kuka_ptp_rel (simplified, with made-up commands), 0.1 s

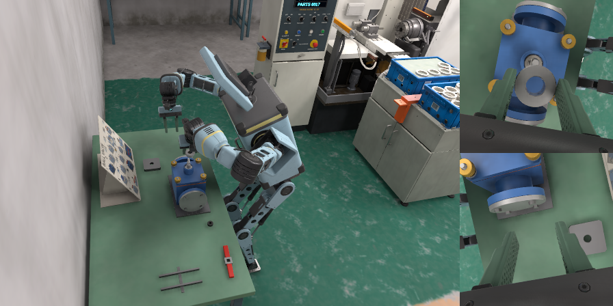R joints 115 45 -73 114 -74 83 -19, 443 -115 272, 0 41 -91, 100 -1 0, 43. L joints 151 48 -107 121 125 -65 156, 394 115 310, 0 -41 -91, -100 1 -1, 45. Torso joints 428. Base. Camera 651 1382 1357, -26 -73 -63, -96 28 8

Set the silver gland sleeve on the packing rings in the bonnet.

L: PTP_REL {A1 -0.68, A2 -0.59, A3 -0.34, A4 0.41, A5 -0.97, A6 1.10, A7 0.66}
L: GRIP(35.1)
